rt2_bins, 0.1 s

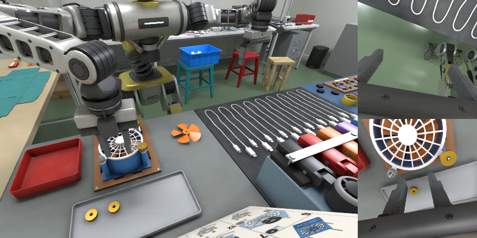R 467 -251 915, 0 -1 -100, 21 98 -1, 36. L 266 381 972, 0 0 -100, 0 -100 0, 110. Base. Camera 789 -259 1223, -70 38 -60, 47 88 0

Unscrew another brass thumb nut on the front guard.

0 110 139 129 128 128 94 171 128 128 128 128 128 128 0 128 128 128
